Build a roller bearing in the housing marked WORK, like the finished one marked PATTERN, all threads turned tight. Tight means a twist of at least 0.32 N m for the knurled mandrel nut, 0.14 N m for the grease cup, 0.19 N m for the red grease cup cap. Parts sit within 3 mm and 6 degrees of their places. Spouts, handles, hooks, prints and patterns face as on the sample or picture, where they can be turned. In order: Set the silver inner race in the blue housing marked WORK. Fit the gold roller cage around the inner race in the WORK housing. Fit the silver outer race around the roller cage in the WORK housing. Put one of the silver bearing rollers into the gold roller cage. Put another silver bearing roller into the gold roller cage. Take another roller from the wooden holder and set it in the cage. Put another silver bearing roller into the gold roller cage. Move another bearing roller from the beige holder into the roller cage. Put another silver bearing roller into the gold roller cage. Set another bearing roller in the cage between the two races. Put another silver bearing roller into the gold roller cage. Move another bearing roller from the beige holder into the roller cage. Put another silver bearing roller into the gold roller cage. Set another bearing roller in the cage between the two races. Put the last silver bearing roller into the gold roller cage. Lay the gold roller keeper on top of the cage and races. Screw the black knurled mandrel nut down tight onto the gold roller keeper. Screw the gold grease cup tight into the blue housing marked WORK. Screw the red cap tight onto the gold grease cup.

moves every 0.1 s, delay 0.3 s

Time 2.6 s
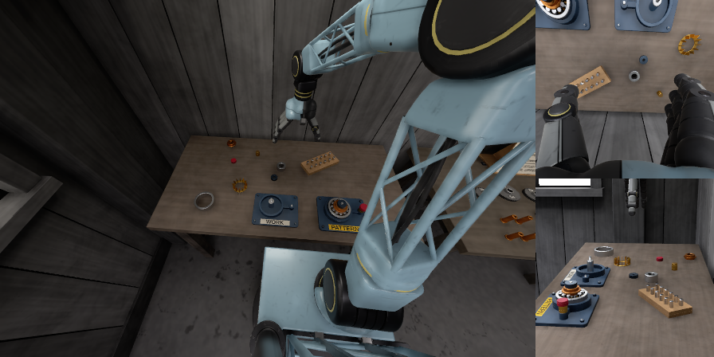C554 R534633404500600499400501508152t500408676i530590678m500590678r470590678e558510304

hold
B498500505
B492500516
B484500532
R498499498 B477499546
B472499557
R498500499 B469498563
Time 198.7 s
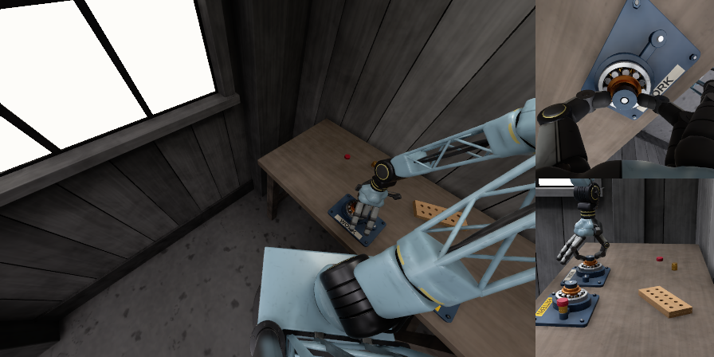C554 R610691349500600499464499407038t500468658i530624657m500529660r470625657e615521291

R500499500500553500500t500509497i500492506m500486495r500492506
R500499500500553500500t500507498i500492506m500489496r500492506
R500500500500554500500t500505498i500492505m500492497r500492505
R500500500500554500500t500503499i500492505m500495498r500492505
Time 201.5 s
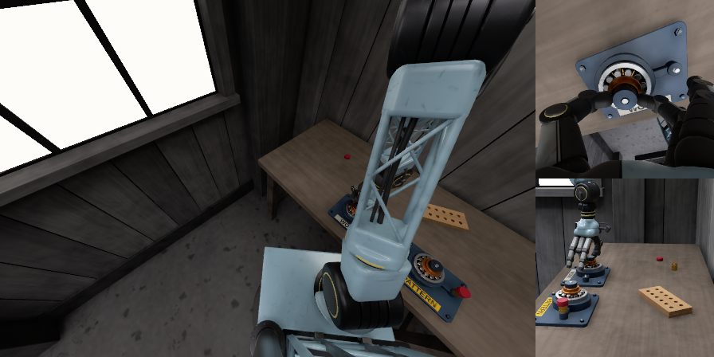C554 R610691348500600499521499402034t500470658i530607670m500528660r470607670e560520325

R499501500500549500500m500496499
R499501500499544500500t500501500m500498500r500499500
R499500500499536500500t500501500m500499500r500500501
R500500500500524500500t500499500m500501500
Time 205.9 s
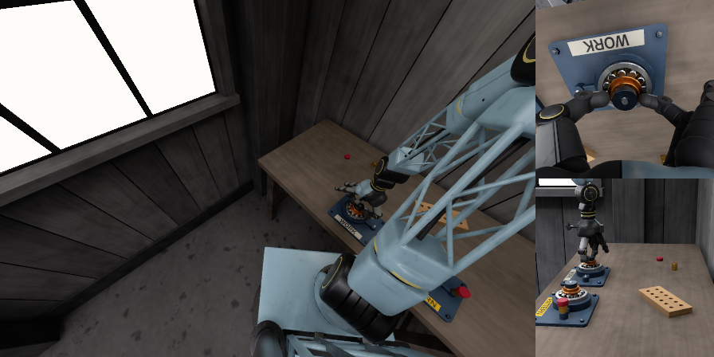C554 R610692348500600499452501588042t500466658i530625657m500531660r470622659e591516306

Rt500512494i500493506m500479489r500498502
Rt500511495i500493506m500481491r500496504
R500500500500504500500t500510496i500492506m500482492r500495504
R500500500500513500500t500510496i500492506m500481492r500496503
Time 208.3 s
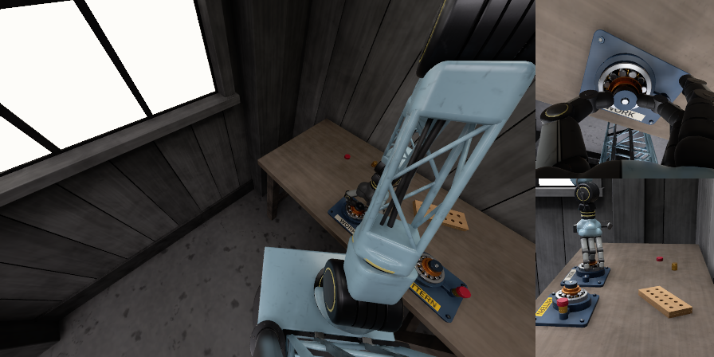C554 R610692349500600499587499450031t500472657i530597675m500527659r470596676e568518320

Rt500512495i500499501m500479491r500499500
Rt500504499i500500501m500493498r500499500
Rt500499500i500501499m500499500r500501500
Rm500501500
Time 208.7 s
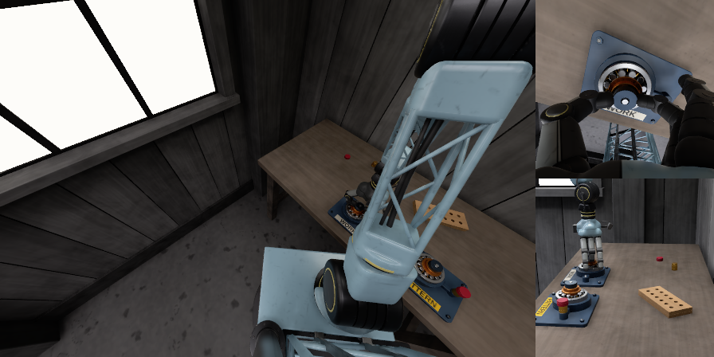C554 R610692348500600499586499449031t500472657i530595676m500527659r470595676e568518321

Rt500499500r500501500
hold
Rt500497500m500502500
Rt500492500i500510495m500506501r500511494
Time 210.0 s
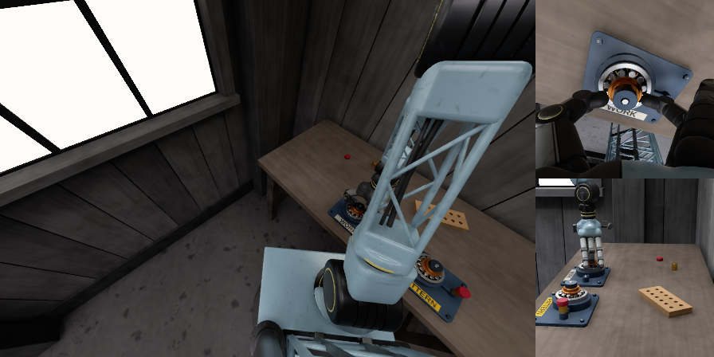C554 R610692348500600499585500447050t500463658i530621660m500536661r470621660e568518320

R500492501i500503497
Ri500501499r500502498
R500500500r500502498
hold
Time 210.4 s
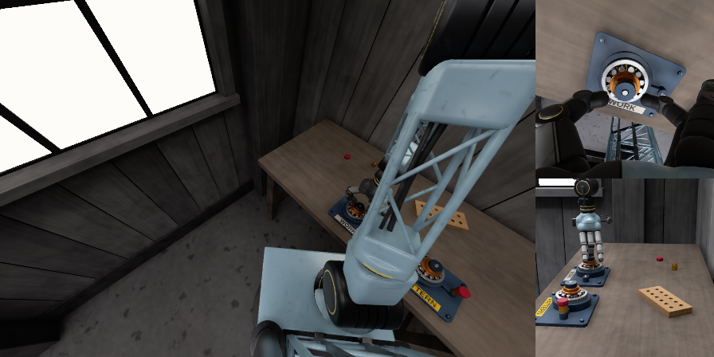C554 R610685348500600499585500447048t500463658i530624658m500535661r470623658e564515315

Rt500499501
Rt500492509i500494505m500507507r500497503
Rt500474518i500483512m500526516r500489508
Rt500456518i500473518m500538518r500477515
Rt500458510i500472516m500541510r500473515
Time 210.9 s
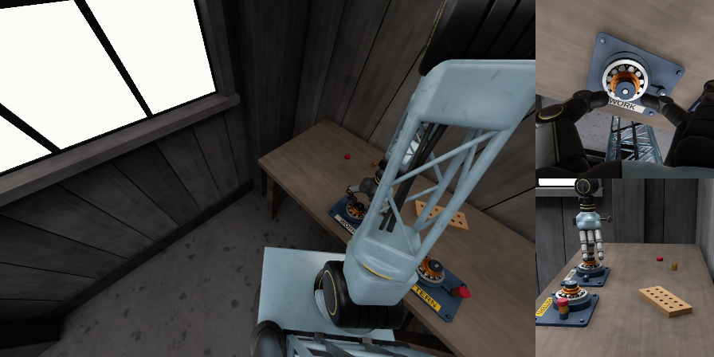C554 R610684348500600499585499447049t500463658i530625657m500535661r470623659e564514314

Rm500526503
Rt500483498
Rt500491498m500508499
hold
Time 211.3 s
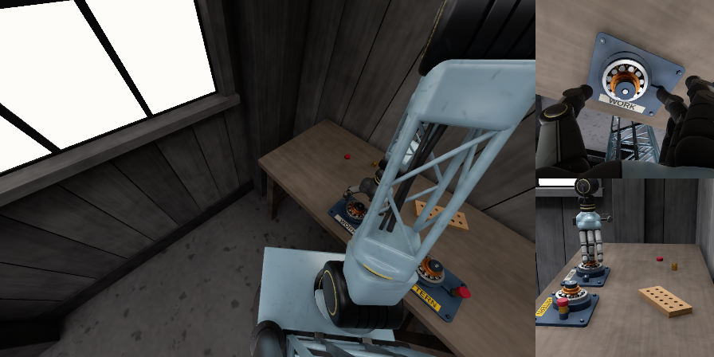C554 R610684348500600499585500447126t500424679i530601673m500573679r470600676e564514314

R500498500t500500499i500497501m500499499r500498500
R501490501t500505500i500493501m500493500r500494500
R503483505500498500500t500508500i500490501m500490500r500491500
R511482516500491500500t500510500i500489500m500490500r500490500
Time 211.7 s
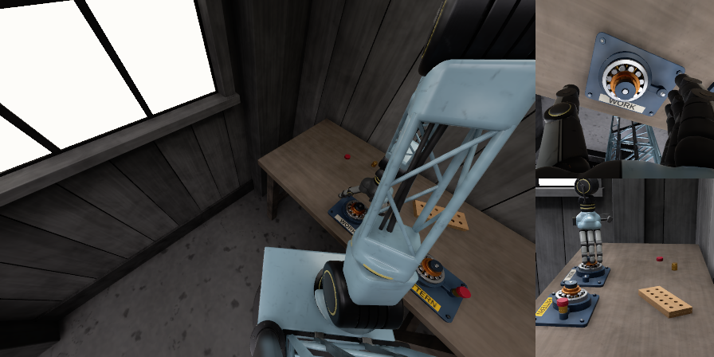C554 R610684348500600499585499447152t500408676i530591678m500589678r470591678e564514314

R519487529500482500500t500510499i500490499m500490499r500490499
R526495539500471500500t500508499i500490499m500489499r500490499
R529500542500463500500t500507499i500490499m500489499r500490499
R529502543500459500500t500506500i500490500m500490500r500490500
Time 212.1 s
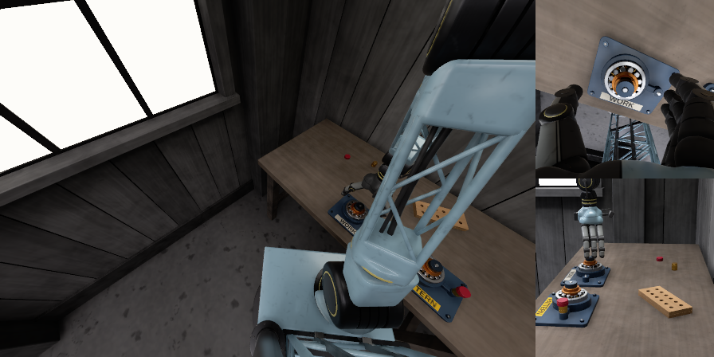C554 R612678352500600499588500452140t500416677i530580679m500579679r470581679e563513311

R529502544501458500500t500507500i500490500m500489500r500489500
R529502544501459500500t500508499i500489500m500489500r500489500
R530502544501459500500t500509499i500489500m500488500r500488500
R530503544501459500500t500509499i500488500m500489500r500489500
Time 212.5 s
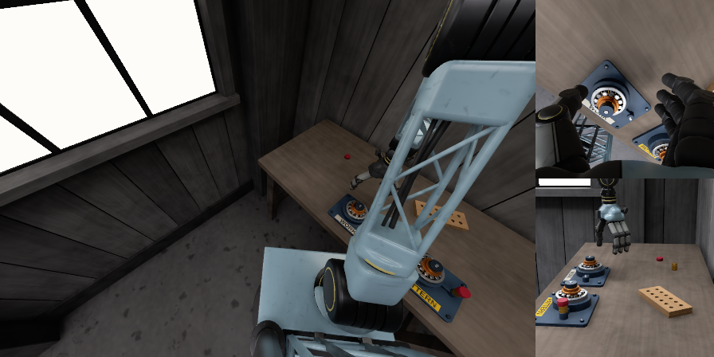C554 R624678369500600499600500502117t500425676i530568678m500565678r470568678e570518320

R529503544501459500500t500509500i500488500m500488500r500488500
R529503544501459500500t500510500i500488500m500488500r500488500
R529502544501459499500t500511500i500488500m500488500r500488500
R529502544501459499500t500511500i500488500m500488500r500488500
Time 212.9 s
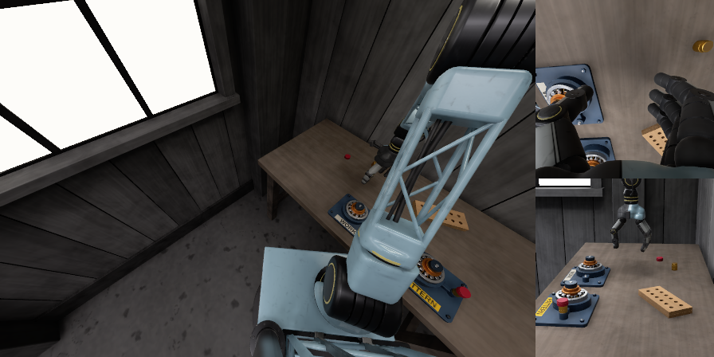C554 R636679388499600499580501560094t500434676i530555678m500552678r470554678e583526329

R529504543501459500500t500510500i500488500m500488500r500488500
R529508542501459500500t500511500i500489500m500496500r500488500
R527514540501461500500t500511500i500495500m500496500r500496500
R521522532501469499500t500512500i500496500m500497500r500496500
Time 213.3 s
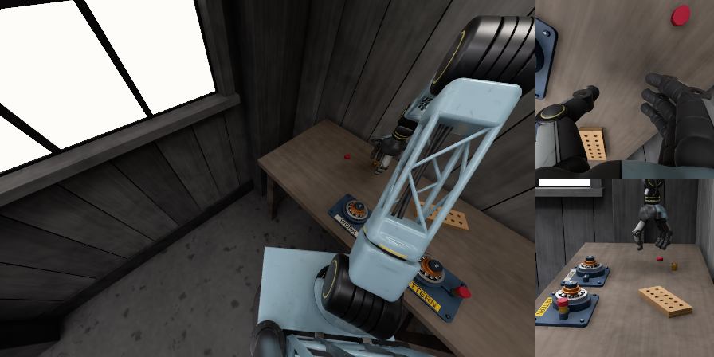C554 R649680407500600498530502595069t500445676i530540678m500538678r470541678e596536337

R514529522501479499500t500512500
R507527511501489499500t500511500i500498500
R502520503t500505499i500496499m500497499r500496499
R499510500t500501500i500499500m500499500r500499500
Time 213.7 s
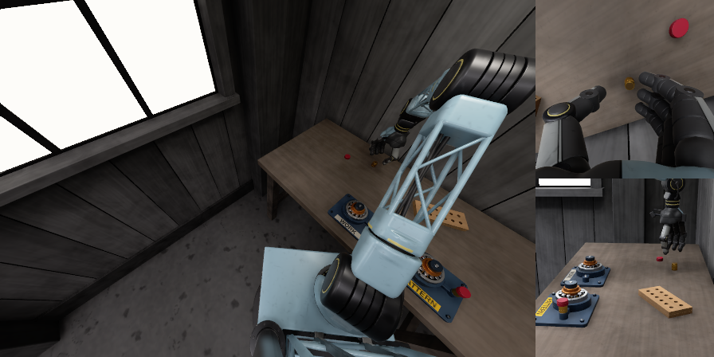C554 R660686424499600498475502597050t500457676i530531678m500531678r470531678e610550344

R499503500500500500500t500502500i500498500m500498500r500498500
Rt500504501m500499501r500499501
hold
Rt500502500i500499500m500499500r500499500
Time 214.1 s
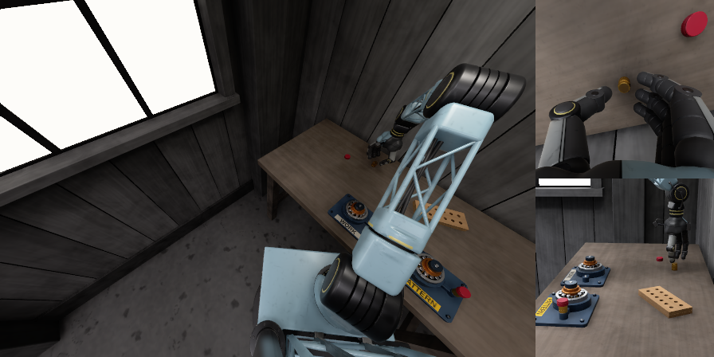C554 R662695427500600499465501594039t500466675i530528678m500528677r470528677e613557348

Rt500512496i500493498m500493498r500493498
Rt500502500i500500501m500499500r500499500
Ri500501501r500501501
Rm500503501r500503501
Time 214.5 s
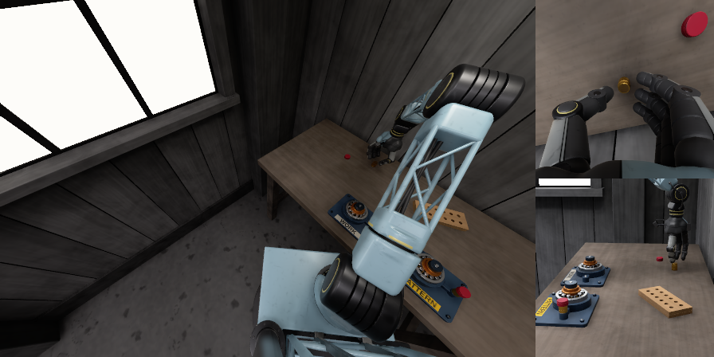C554 R662695427500600498465501594035t500469676i530527678m500527678r470527678e613557348

hold
hold
R501506499501500500500t500499500
R501512498
R501515498
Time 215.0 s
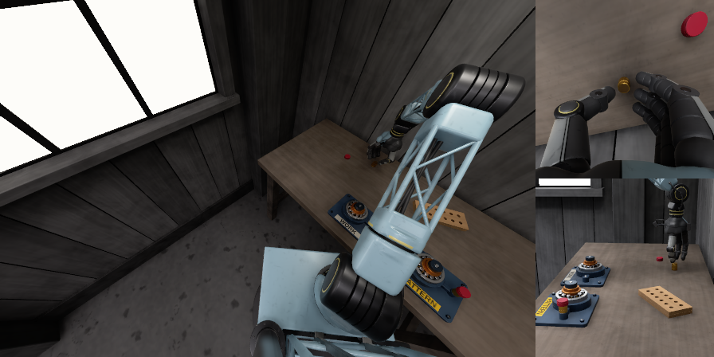C554 R662695427500600498465501594031t500472676i530526678m500526678r470526678e613557348

R500512500t500502500i500498500m500499500r500498500
R499507500t500506500i500494500m500495500r500495500
Rt500509500m500492500r500491500
R500500500t500505500i500494500m500495500r500495500
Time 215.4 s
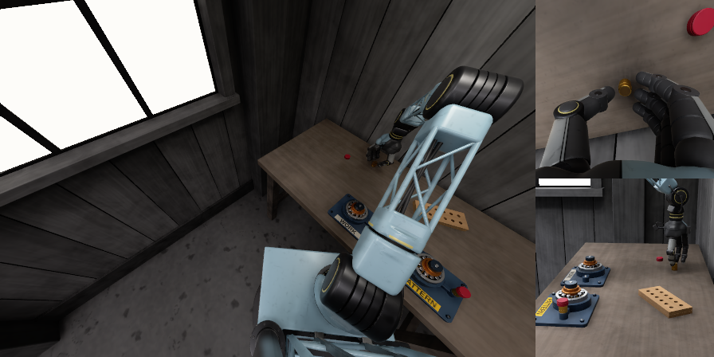C554 R662699426500600499465501594032t500471676i530526678m500527678r470527678e614558348

Rt500505500i500494500m500495500r500495500
Rt500503499i500498499m500498499r500499499
Rt500508497i500497499m500496499r500496499
Rt500513494i500495497m500493497r500494497
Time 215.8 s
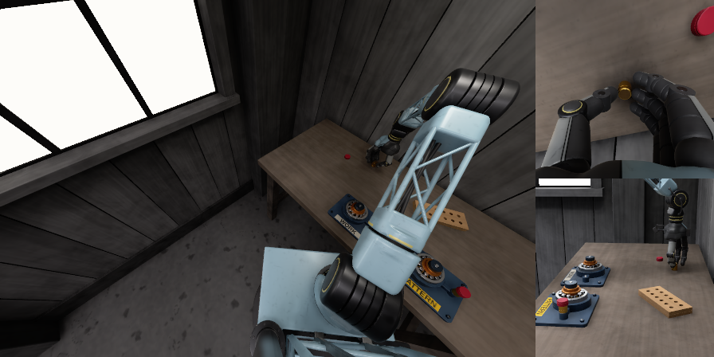C554 R662701427500600499465501594021t500477676i530521678m500521678r470520678e615559349

R500499500t500514494i500495498m500491497r500494498
R500492500t500513495i500495498m500489496r500495498
R499485498t500510497m500486496
R496480491500497500500
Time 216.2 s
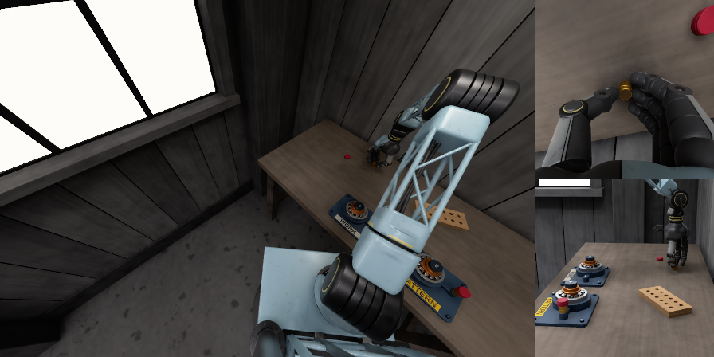C554 R662701427500600499465501594019t500480675i530516677m500522678r470516677e615559349

R493480483500493500500m500484495r500499500
R489483470500483500500i500499500
R485488458500472500500
R483492452500465500500
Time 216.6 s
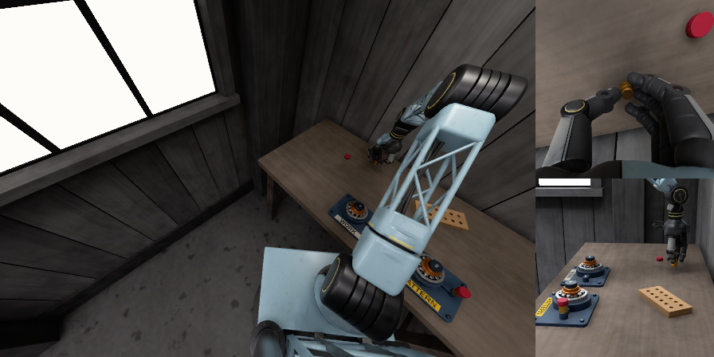C554 R661696425500600499464501593018t500483674i530512675m500524679r470512675e614555346

R483495451500463500500
R482496451499462500500
R482495451499461500500
R482495451500461500500
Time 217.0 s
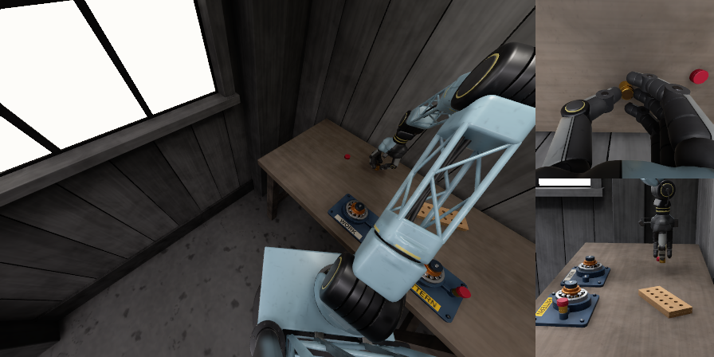C554 R656690409500600500432500573018t500483674i530511675m500524679r470511675e613543334

R482496451500461500500
R482496451499462500500
R482495451499462500500
R482495451499461500500
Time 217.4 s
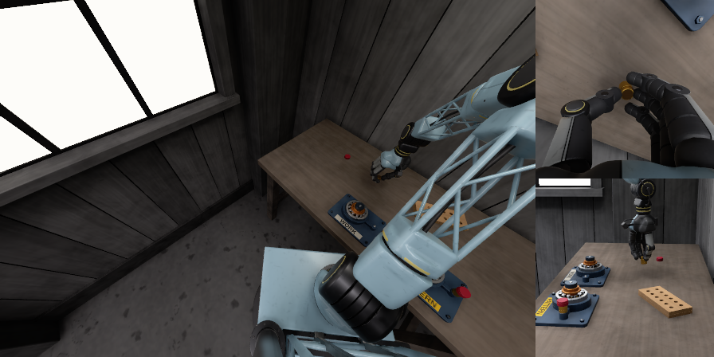C554 R648688388501600501403500524018t500483674i530511675m500524679r470511675e615532317

R482495451499461500500m500483494r500499500
R482496452499462501500
R483496451498462501500
R483496452499462500500
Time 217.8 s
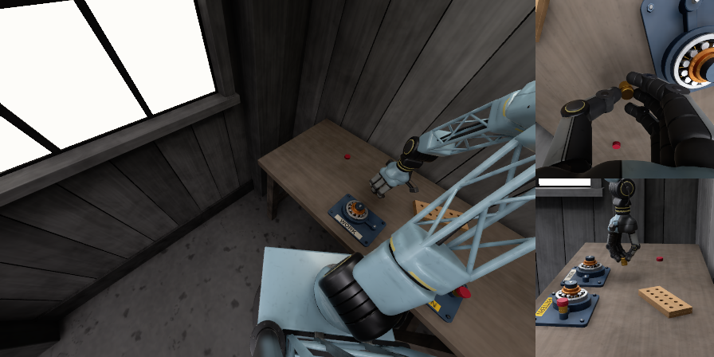C554 R640686367501600501406501466018t500483674i530511675m500524679r470511675e614524301

R483496454499464500500
R484500457499471500500
R486506463499479501500e503497476
R491513476499488501500e515505484
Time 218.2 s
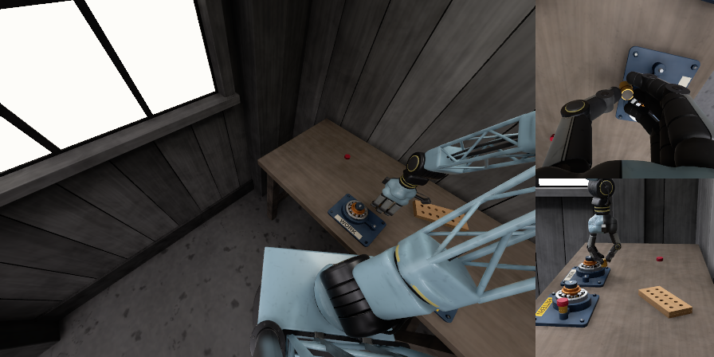C554 R632684346500600501440501420018t500483674i530511675m500524679r470510675e612518285

R496516488499495501500e520510495
R499511497e514508500
Re506503500
hold
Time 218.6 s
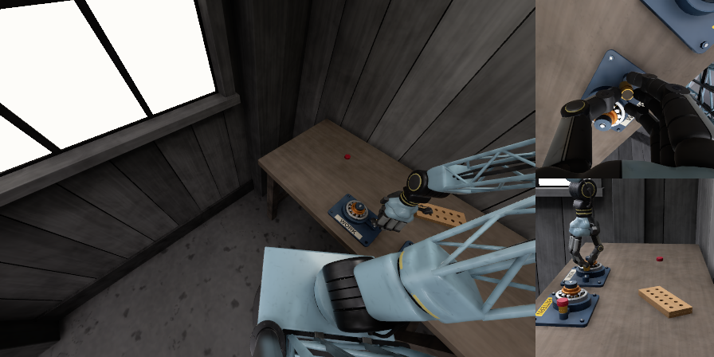C554 R627687330500600500469500405018t500483674i530511675m500524679r470510675e612516275

hold
R500503503493500501500e515509506
R500505505487500503500e528518512
R501506505490500503500e524516511
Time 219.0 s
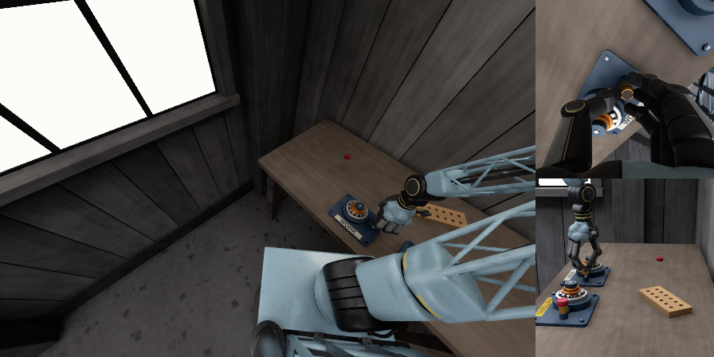C554 R626689329499600500470499405018t500483674i530511675m500524679r470510675e616518275

R501505502497502501500e510507506
R499501498506511497500e492494498
R499500498512522495500
R500500497510536495500
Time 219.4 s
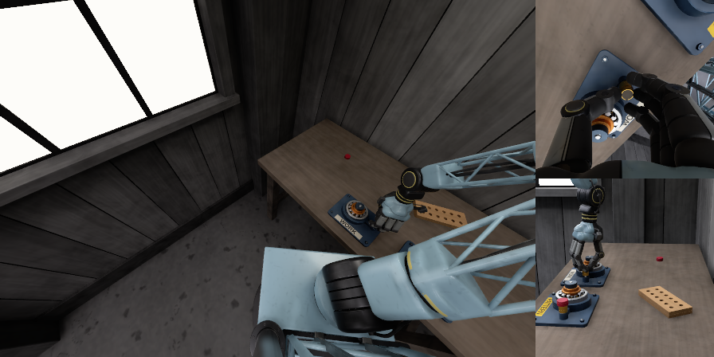C554 R626691330496599487471487405018t500483674i530511675m500524679r470510675e623523278

R501501498504547498500
R501501499501553500500
R501500498500555500500
R500500498500555499500
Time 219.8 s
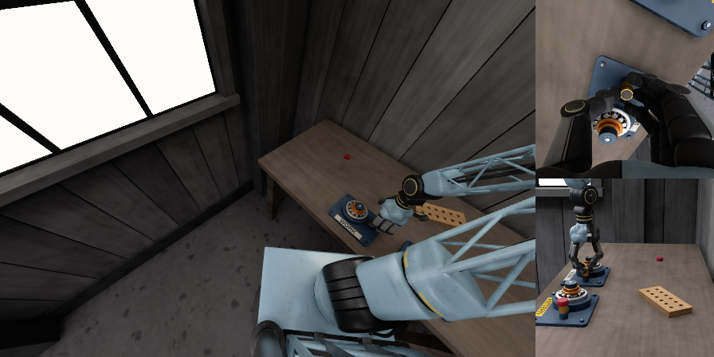C554 R627691330500600499442499419018t500481675i530511675m500523678r470510675e617519278

R500501498500555500500
R500500498500555500500
R499500498500555500500
R498501498500556500500
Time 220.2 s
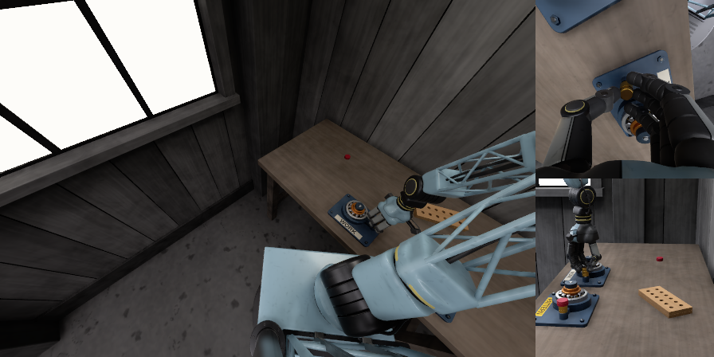C554 R627692329499600500403499476018t500481675i530511675m500523678r470510675e610517285

R498500498500557500500
R498500499499558500500
R498501499499558500500
R498501499500557500500
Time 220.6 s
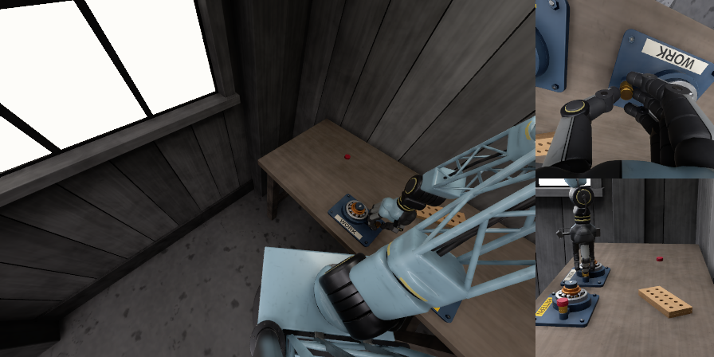C554 R627692328499600500423499564018t500481675i530511675m500523678r470510675e604515290

R497500500500557500500
R497500500499558500500
R498501501499558500500
R498500501500558500500
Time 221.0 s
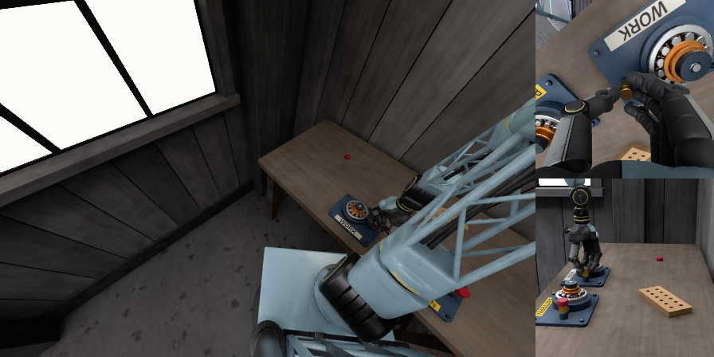C554 R626692328499600500499500600018t500481675i530511675m500523678r470510675e597514296

R498500501500557500500
R499501501500557500500
R499501501500558500500
R499500501500557500500
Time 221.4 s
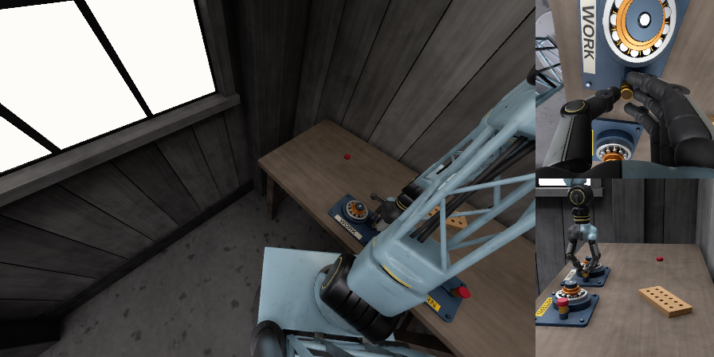C554 R625692328500600500576500565018t500481675i530511675m500523678r470510675e591514303

R500500501500556501500
R500501501500555501500
R500501501500555500500
R500500500500554500500
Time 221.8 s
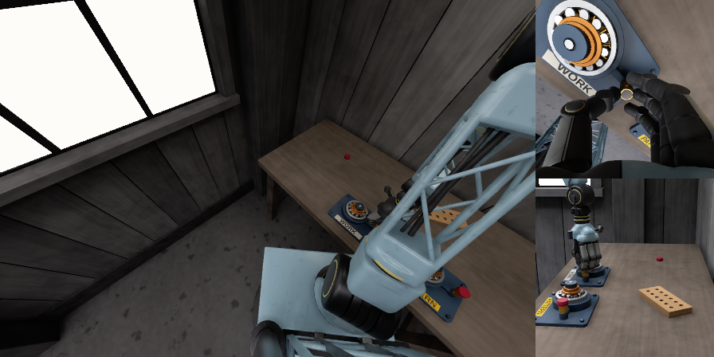C554 R625692329500600500599500484018t500481675i530511675m500523678r470510675e584515310

R500500500500553500500
R501501499500552500500
R500500499500552500500
R500500499500552500500
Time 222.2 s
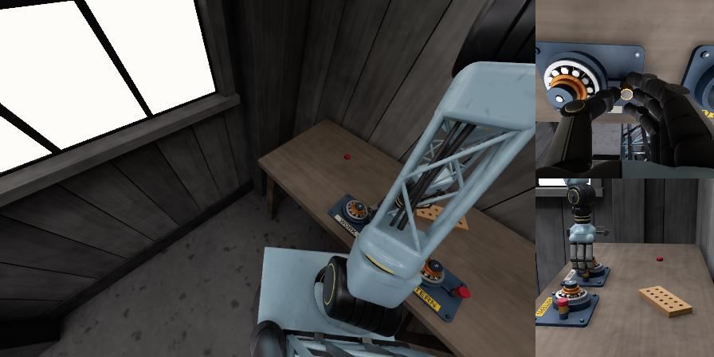C554 R626692329500600500563500423018t500481675i530511675m500523678r470510675e578517317

R500501499500552501500
R500500499500551501500
R499500498500550500500
R499501498499549500500
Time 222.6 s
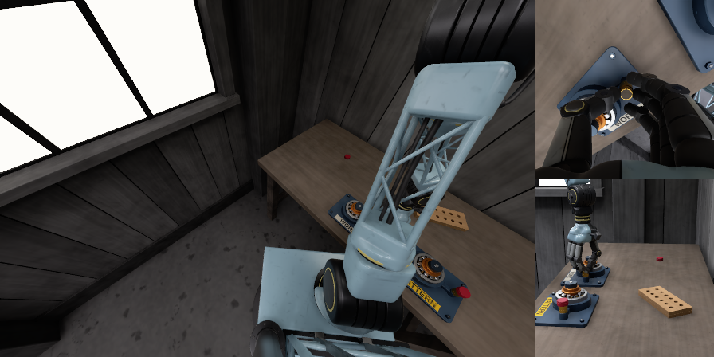C554 R626692330500600500480500402018t500481675i530511675m500522678r470510675e570521325

R499501498500542500500e478517524
R499500499500532500500
R498500499500519500500
hold
